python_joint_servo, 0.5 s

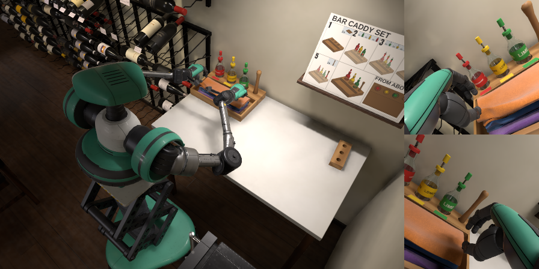R joints 60 30 -56 89 6 -56 58, 697 -117 125, 47 1 -88, 88 -1 47, 23, tips 15 28 124, 23 66 125, 6 66 125, -10 40 66, -22 40 59. L joints 80 39 -84 91 14 -55 77, 690 125 130, 47 0 -88, -88 -1 -47, 23, tips 15 -28 124, 24 -65 125, 7 -65 125, -10 -40 66, -21 -39 59. Torso joints 238. Base. Camera -304 -698 1169, 49 41 -77, 63 -77 -1
right.servo_j([1.044, 0.530, -0.977, 1.547, 0.108, -0.985, 1.020])
right.gripper.move(0.023)
right.move_thumb(0.015, 0.028, 0.124)
right.move_index(0.023, 0.066, 0.125)
right.move_middle(0.006, 0.066, 0.125)
right.move_ring(-0.010, 0.040, 0.066)
right.move_little(-0.022, 0.040, 0.059)
left.servo_j([1.397, 0.675, -1.459, 1.595, 0.238, -0.953, 1.348])
left.gripper.move(0.023)
left.move_thumb(0.015, -0.028, 0.124)
left.move_index(0.024, -0.065, 0.125)
left.move_middle(0.007, -0.065, 0.125)
left.move_ring(-0.010, -0.040, 0.066)
left.move_little(-0.021, -0.039, 0.059)
torso.move(0.238)
base.move(0.000, 0.000, 0.000)

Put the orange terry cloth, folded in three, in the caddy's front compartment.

right.servo_j([1.005, 0.667, -0.929, 1.762, 0.168, -1.071, 1.009])
right.move_index(0.024, 0.066, 0.125)
right.move_little(-0.021, 0.040, 0.059)
left.servo_j([1.438, 0.726, -1.464, 1.761, 0.268, -1.072, 1.363])
left.move_middle(0.007, -0.066, 0.125)
left.move_little(-0.022, -0.039, 0.059)
torso.move(0.236)
